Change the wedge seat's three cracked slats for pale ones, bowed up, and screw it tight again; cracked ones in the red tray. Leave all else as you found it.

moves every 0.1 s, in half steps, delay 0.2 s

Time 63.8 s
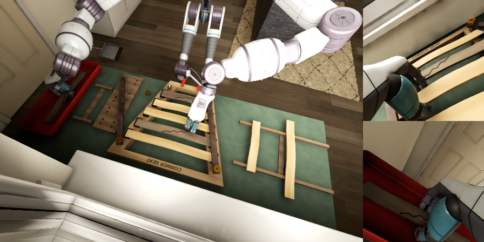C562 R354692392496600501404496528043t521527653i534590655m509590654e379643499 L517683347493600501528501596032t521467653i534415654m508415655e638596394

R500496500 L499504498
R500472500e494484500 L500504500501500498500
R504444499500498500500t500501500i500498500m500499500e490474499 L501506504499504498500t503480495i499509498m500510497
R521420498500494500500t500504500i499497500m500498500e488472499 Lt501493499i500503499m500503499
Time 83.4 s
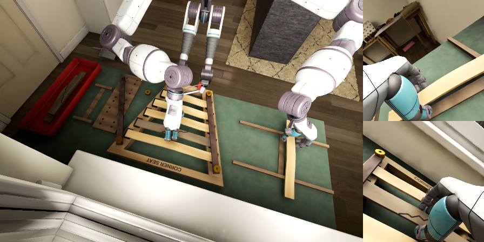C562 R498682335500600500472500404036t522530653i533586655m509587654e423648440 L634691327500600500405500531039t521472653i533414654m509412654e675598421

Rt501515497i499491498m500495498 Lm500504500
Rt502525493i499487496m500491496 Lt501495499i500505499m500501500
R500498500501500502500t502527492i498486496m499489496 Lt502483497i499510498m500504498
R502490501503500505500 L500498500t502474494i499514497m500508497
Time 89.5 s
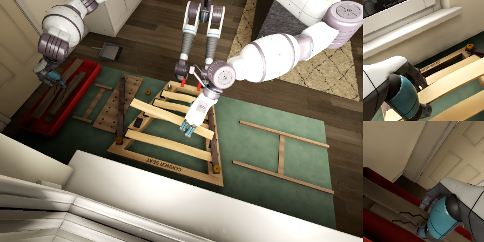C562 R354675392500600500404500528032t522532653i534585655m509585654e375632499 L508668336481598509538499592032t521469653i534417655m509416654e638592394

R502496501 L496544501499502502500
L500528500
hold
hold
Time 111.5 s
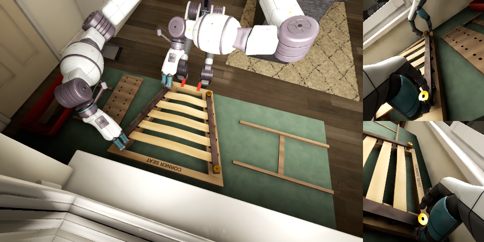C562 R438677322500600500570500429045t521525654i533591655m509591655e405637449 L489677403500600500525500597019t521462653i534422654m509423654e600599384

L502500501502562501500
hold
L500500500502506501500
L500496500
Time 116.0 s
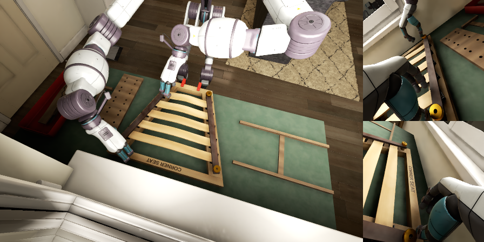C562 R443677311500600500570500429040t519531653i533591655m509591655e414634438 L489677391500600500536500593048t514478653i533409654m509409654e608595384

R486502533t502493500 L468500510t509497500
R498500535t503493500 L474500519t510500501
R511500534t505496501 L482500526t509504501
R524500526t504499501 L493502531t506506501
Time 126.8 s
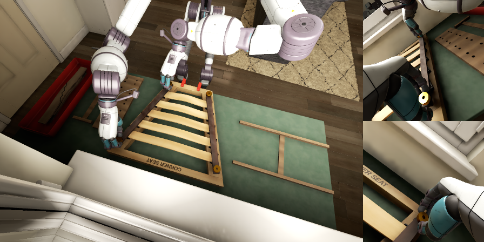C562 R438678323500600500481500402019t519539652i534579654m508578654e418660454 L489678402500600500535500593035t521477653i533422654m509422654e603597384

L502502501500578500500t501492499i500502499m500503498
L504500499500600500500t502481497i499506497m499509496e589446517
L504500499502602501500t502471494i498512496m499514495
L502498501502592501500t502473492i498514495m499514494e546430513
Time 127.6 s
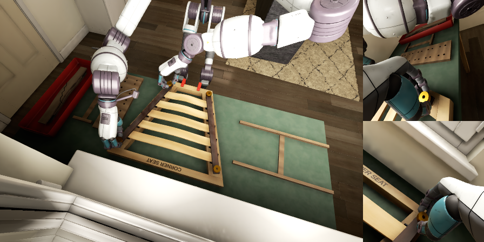C562 R438678323500600500481500402019t521539652i534579654m508578654e418660454 L489678402501600499597499525019t523464651i534424654m508426653e619580387

hold
L502498501
L502498501e496486501
Le496488501
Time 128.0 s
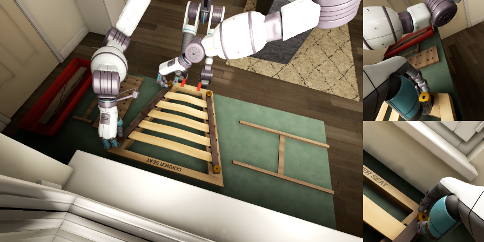C562 R438678323500600500481500402019t521539652i534579654m508578654e418660454 L489678402500600500600500503018t524464652i534424655m508427653e615568388

hold
hold
R502498499t510523492i497488496m500490496 L504496501t499481494i498513495m500510496
Rt504509498i499495499m500496499 Lt499493498i499505498m500504498
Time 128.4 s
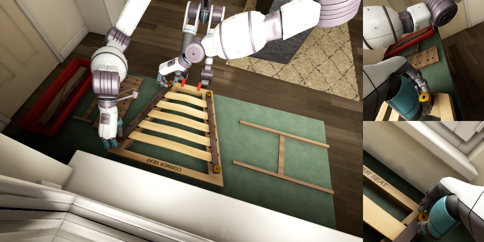C562 R438678323500600500481500402019t521539652i534579654m508578654e418660455 L489678402500600500600500503018t524465652i534424655m508427653e614567388

R502496499t500499500i500501500m500501500 L504496501t500501500i499500500m500500499
L504496501i499500500m500500499
Rt501500500i500501500 Lt500501500i500501500m500500499
R502498501500496500500t501500500i500501500m500501500 L501498502501496498500t500501500i500501499
R502500501500472500500t501499500i500503500m500502500 L501498502501476498500t500503500i500499499m500499499e526550497
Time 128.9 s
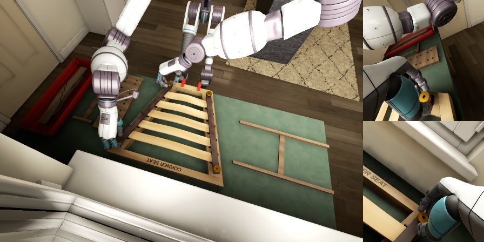C562 R438678323500600500480500402023t520536653i534580654m508579654e418660454 L489678402500600500600500503022t524466652i534421655m508424654e614567388

R500500500500444500500t502495500i500506500m500506500 L501500502500454500500t499506501i500494499m500493500
R498500501500428500500t502494500m500506500 L504500501499438502500t498506501i500491499m501490500
R498496499500418500500t501495500 L501498498498428501500t498504501i500493500m501490500e507578496
R496500501501412498500t500501500m501501500 L498498499498422499500t498501500i500498500m501496500
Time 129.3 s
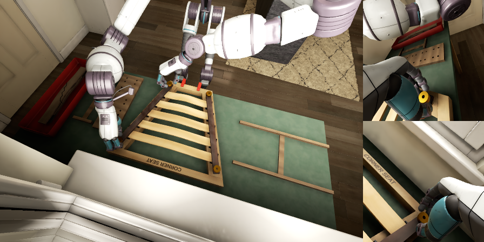C562 R438678323499600501506501400030t521533653i534584654m508583654e415659455 L490678403500600501597499523030t524470652i534418654m508419654e618576388

R496500499501430498500t499505500i500497500m501496500 L496498501498416499500t499499500e456558487
R498502499501464498500 L498500501498410501500i500499500m500499500
R500502500t500504500m500496500 L498500499498430501500t500496500i500502500m500502500e441536487
R500502500t500504500i500497500m500495500 L498500499498464499500i500504500m500504500
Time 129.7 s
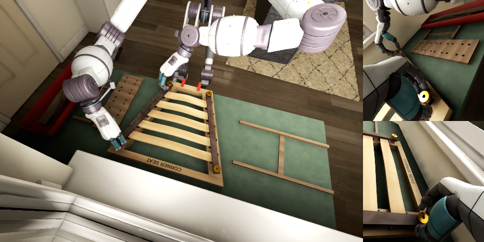C562 R438678323499600500555501416031t521533653i534585654m509584654e413652451 L490678403500600501570499571037t522471653i534414654m509413654e617590386

Ri500497500 L498500499t500496500
Rt500503500i500497500m500495500 Lt500497500i500504500m500504500
Rt500498500i500497501m500501500 L500500500498500499500i500504500m500504500
Ri500497501 L500500500t499497500i500504500
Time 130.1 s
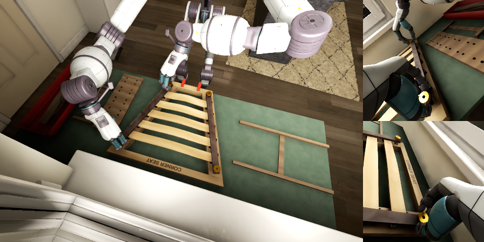C562 R438678323500600500556500417024t521536653i534581654m509580655e413651451 L489678403500600501551499586030t522467653i534417654m509416654e609595385

R502500501500524500500i500496500e518530509 Li500504500m500504500
R502502501500560500500t500502500i499499500m500499500e527554522 Lt500497500i500499500m500504500
R501502502500588500500t501514497i499493498m499493498 L500500500500516500500t500502500
R500498500498600501500t503525492i498489496m499487495 L501500498500552500500t500498500i499502500m500499500e547476509
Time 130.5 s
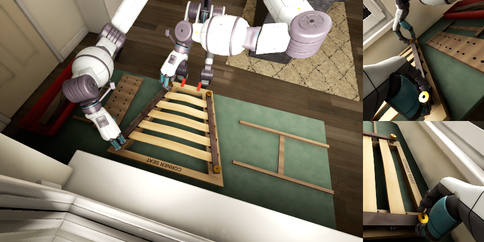C562 R438678323500600501547501412025t521535653i534578655m509581655e414653451 L489678403500600500551500586024t521465653i534421655m509421654e609595385

R500498500498594501500t504531489i498484494m499484493 L502500499500584500500t501488497i499507498m500504498
R500498500498560501500 L502500499502592501500t502481495i498510497m500507497e560442515
R500498500499524502500t509529490m499483493 L502500499502588501500t502480494i498511497m500510496
L498498499502570501500t500478493i498515496m499511496e509430507
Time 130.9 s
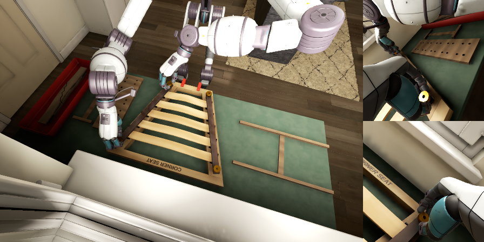C562 R438678323501600500484500401018t516539652i535576654m509580654e420662454 L490678403501600499581500559021t522463653i534421654m509422654e616591386

Rt512529490 L498498501501538502500t497475491i498517495
L499498502501514502500t495473490i498518494m500509496
Lt494473490
Rt513529490 Lt493474490
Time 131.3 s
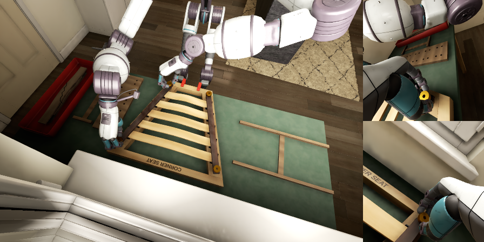C562 R438678323500600500480500402018t515539652i535575654m509580654e421663454 L490678402500600499597500524018t528462653i534421655m507426653e620579388

hold
Rt508517496i498493498m499490497 Lt495485495i499509497m500505498
R498496501t500502500i500499500m500499500 L499496502t500499500i500501500m500501500
Rt500499500i500501500m500501500 Lt500501500i500499500m500499500
hold
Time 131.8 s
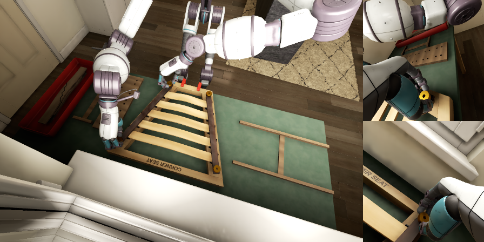C562 R438678323500600500480500402019t515539652i535575654m509580655e421663454 L490678402500600500597500524018t528462652i534420655m508425653e620579388

Rt500500499i500501499m500500499 Lt499500500i499500500m500499500
Rt500500499m500501500 Lt499500500i500499500m500499500
R500492500t500496500i500504500m500504500 L499492502t499504500i500496500m500496500
R500480500t504490500i499509500m500509499 L499478502t496509500i500492499m501488500
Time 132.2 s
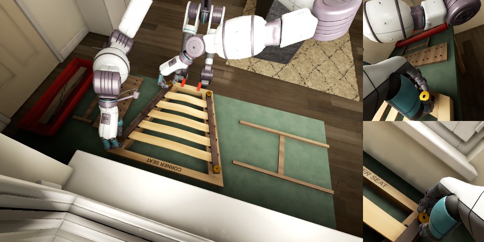C562 R438678323500600500480500402023t515537652i536578654m509582655e421663454 L490678402500600500597500523022t529464653i534419655m508424653e620579388

R500460500t505488501i498514501m500510500 L500458500t494513500i500490500m501482500e501460504
R500440500t505489501i498512501m500509500 L502434501i500492500m501486501
R498422508t503494501m500504501 L510418501t497505500m501494501
R496414522i500502500m500501500 L531412501t498502500e538430528
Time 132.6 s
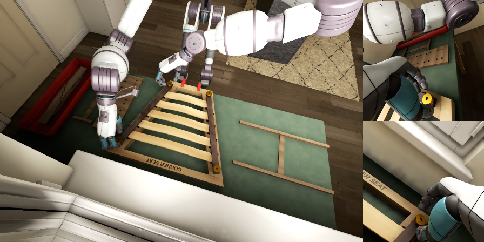C562 R438672323500600500479500402043t519527653i534589654m510591654e421662453 L490672402500600500597500523044t524474653i534410655m509409654e620575388

R491412537 L552414498m500501500e560430538
R489418553 L569422499
R488430557 L571436500
R488450549 L560452501
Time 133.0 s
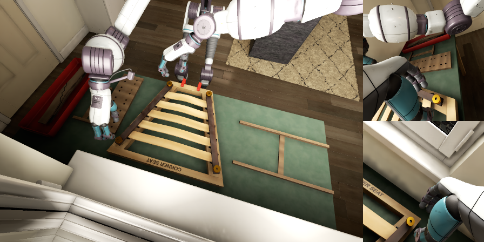C562 R436655328500600500480500402050t521523653i534593655m510593655e418657451 L497654402500600499597501523050t522478653i534407655m509406654e628561393

R491468531 L539470501
R494488513 L518488497
hold
hold
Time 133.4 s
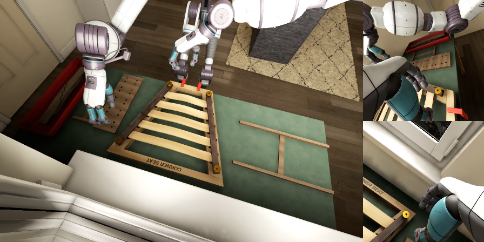C562 R434645337500600499480499402050t521523653i534593655m510593655e413655454 L508645402499600500597501523050t522478653i534407655m509407654e642556402

R500500500
hold
hold
hold
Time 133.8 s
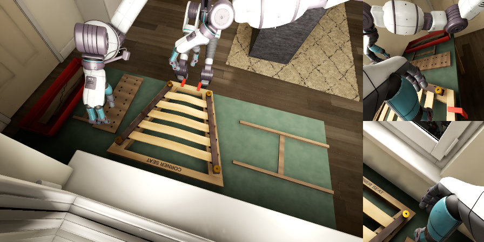C562 R434646337500600500480500402050t521523653i534593655m510593655e413654454 L508645402500600500597500523050t522478653i534407655m509407654e643556402

L500500500
hold
hold
hold
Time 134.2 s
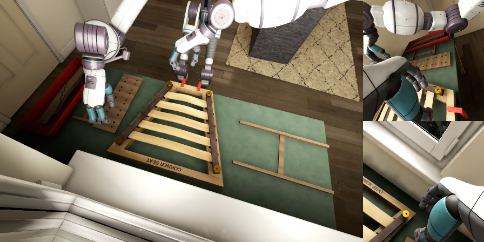C562 R434646337500600500480500402050t521523653i534593655m510593655e413654454 L508645402500600500597500523050t522478653i534407655m509407654e643556402

hold
hold
hold
hold
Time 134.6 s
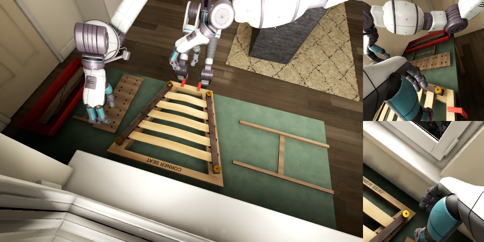C562 R434646337500600500480500402050t521523653i534593655m510593655e413654454 L508645402500600500597500523050t522478653i534407655m509407654e643556402

done
